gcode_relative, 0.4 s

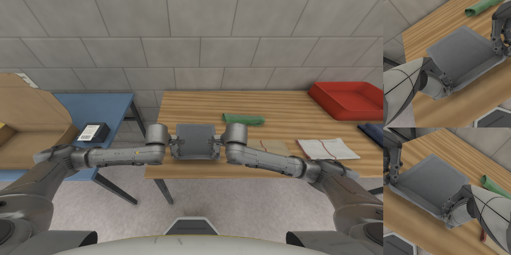R 464 -111 59, -28 13 -95, 96 6 -27, 1, tips 17 43 135, 27 58 136, 6 62 134, -11 52 130. L 464 75 57, -28 -13 -95, -96 7 27, 0, tips 17 -41 135, 26 -56 136, 6 -58 134, -11 -49 129. Base. Head 0 49. Camera 134 0 643, 66 0 -75, 0 -100 0

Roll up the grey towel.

T1 G91 G1 X-0.5 Y0.0 Z0.3 A0.2 B-0.1 C0.2 S0.0
T2 G91 G1 X-0.4 Y0.0 Z0.4
